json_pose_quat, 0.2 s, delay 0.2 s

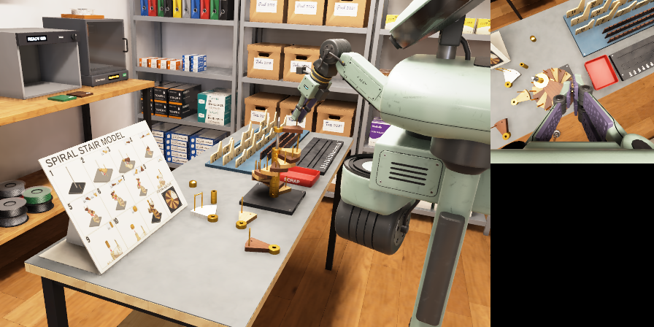R 590 -524 288, 47 -16 -87, -32 -95 0, 3. Base. Camera 112 755 604, 43 -84 -34, -88 -47 4
{"arm": {"position": [0.590, -0.524, 0.288], "rotation": [0.043, 0.954, -0.157, 0.253], "gripper": 0.003}, "base": [0.000, 0.000, 0.000]}

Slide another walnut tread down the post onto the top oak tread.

{"arm": {"position": [0.589, -0.523, 0.283], "rotation": [0.044, 0.953, -0.162, 0.253], "gripper": 0.000}}
